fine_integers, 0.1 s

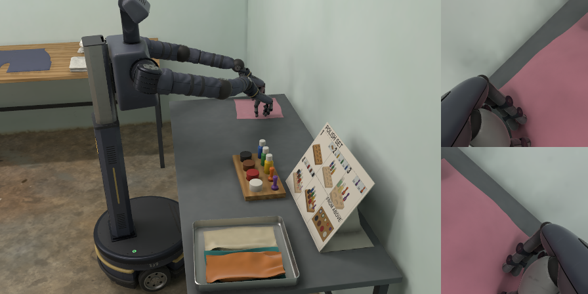R 696 23 17, 7 -1 -100, 99 -10 7, 26, tips 16 4 124, 22 44 123, 6 46 124, -10 40 65, -21 39 59. L 740 216 17, 7 -2 -100, -94 33 -7, 15, tips 15 -15 125, 23 -46 124, 6 -45 124, -10 -40 65, -21 -39 59. Base. Camera -191 -1947 1070, 27 82 -50, 95 -31 -1
69624,2295,1710,22862,20744,655,2648,1555,352,12425,2239,4359,12317,574,4641,12372,-992,4045,6527,-2133,3913,5887,74045,21569,1736,-17840,25258,-851,1477,1473,-1545,12450,2314,-4584,12419,594,-4462,12420,-987,-4013,6535,-2136,-3907,5893,0,0,0

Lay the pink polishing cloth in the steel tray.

69960,2089,1191,22797,20662,713,1148,1555,2152,12425,2239,4459,12417,574,4341,12372,-992,4045,6427,-2033,3913,5887,74295,21585,1307,-17807,25237,-912,0,1573,-3145,12250,2214,-4384,12319,594,-4262,12320,-987,-4013,6435,-2136,-3907,5793,2,0,-1
